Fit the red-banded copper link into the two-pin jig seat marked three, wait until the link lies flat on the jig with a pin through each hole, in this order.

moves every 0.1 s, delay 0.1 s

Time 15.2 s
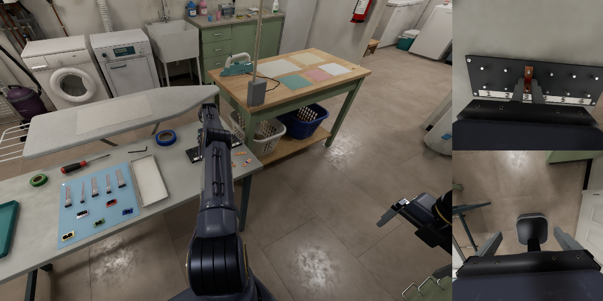C544 R599618290500600500547500412110e580545215 L478687442497600502588502547014e490609365

hold
hold
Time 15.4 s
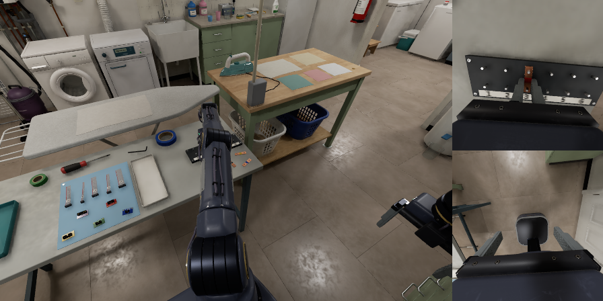C544 R599618290500600500547500412110e580545215 L478687442497600502588502547014e490609365

hold
hold
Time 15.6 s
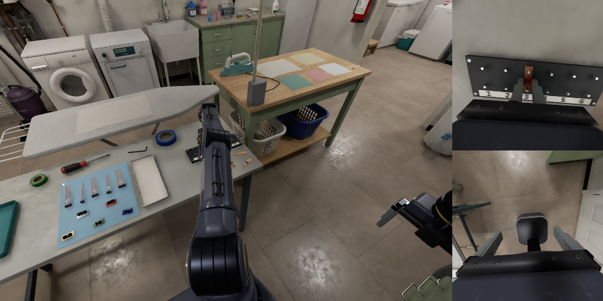C544 R599618290500600500547500412110e580545215 L477687442497600502588502547024e490609365

L500497498
L501487498
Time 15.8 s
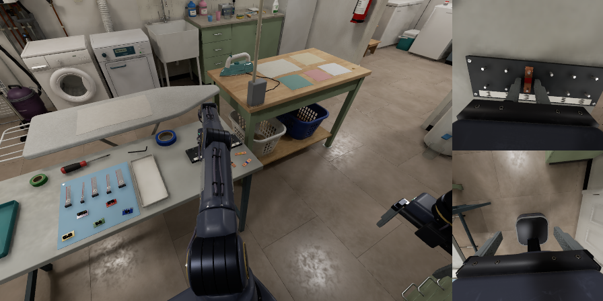C544 R599618290500600500547500412110e580545215 L477687442497600502588502547028e490609365

L501474498
L501463497
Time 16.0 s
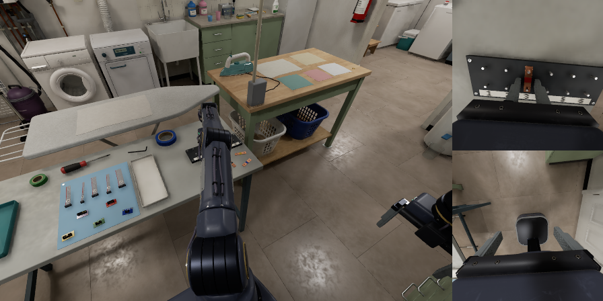C544 R599618290500600500547500412110e580545215 L478685442497600502588502547028e490608365

L501460497
L501464498
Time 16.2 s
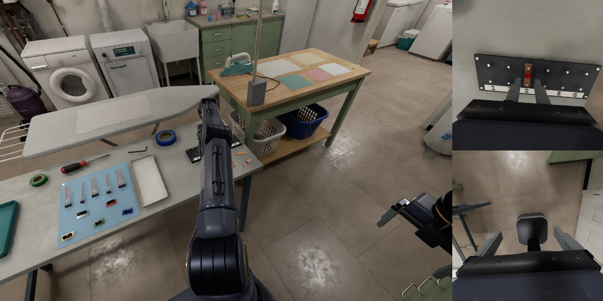C544 R599618290500600500547500412110e580545215 L478678442497600502588502547028e491603364

L500471498
L500483498
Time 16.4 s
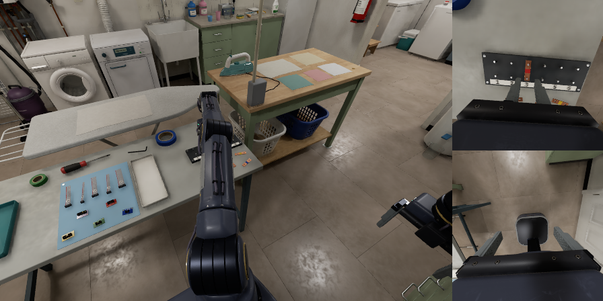C544 R599618290500600500547500412110e580545215 L478671442497600502588502547028e491599364

hold
hold
